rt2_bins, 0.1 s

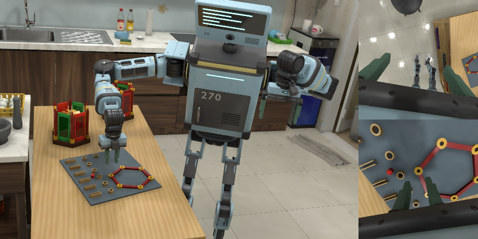R 437 -425 93, 0 0 -100, -56 83 0, 30. L 549 212 460, 0 0 -100, 0 -100 0, 110. Base. Camera 1977 6 1025, -91 -9 -41, -15 98 11

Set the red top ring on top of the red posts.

0 135 135 118 128 129 137 186 128 128 128 128 128 128 0 128 128 128
